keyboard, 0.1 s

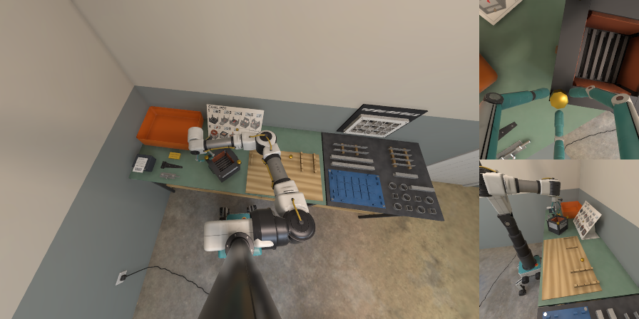R -233 1020 442, 0 100 0, 29 0 -96, 37, tips 0 -25 200, 21 13 200, -22 13 200. Base. Camera 1974, 0 92 39, 100 0 0

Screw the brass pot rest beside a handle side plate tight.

> a1 q13 x8 thumb 0 6 0 index -4 -4 1 middle 4 -3 0
